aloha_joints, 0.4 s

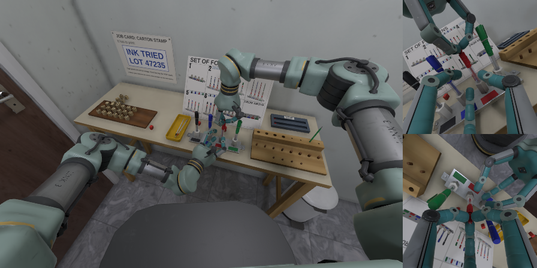R joints 94 24 -100 81 -116 100 129, 569 -122 137, 0 0 -100, 23 97 0, 6, tips 0 -10 132, 10 6 132, -10 6 132. L joints 68 14 -123 102 -20 -85 -124, 535 -91 84, 82 -57 0, -57 -82 1, 36, tips 0 26 146, 23 -13 146, -23 -13 146. Torso joints 362. Base. Camera 106 -5 594, 66 -3 -75, -5 -100 0
[1.181, 0.239, -2.138, 1.779, -0.343, -1.487, -2.170, 0.25, 0.000, 0.026, 0.146, 0.023, -0.013, 0.146, -0.023, -0.013, 0.146, 1.648, 0.411, -1.737, 1.413, -2.019, 1.740, 2.258, 0.04, 0.000, -0.010, 0.132, 0.010, 0.006, 0.132, -0.010, 0.006, 0.132, 0.362, 0.000, 0.000, 0.000]

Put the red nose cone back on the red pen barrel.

[1.181, 0.239, -2.138, 1.779, -0.343, -1.487, -2.169, 0.25, 0.000, 0.026, 0.146, 0.022, -0.013, 0.146, -0.022, -0.012, 0.146, 1.611, 0.412, -1.689, 1.408, -2.073, 1.777, 2.703, 0.00, 0.000, -0.010, 0.131, 0.009, 0.005, 0.130, -0.008, 0.004, 0.131, 0.362, 0.000, 0.000, 0.000]
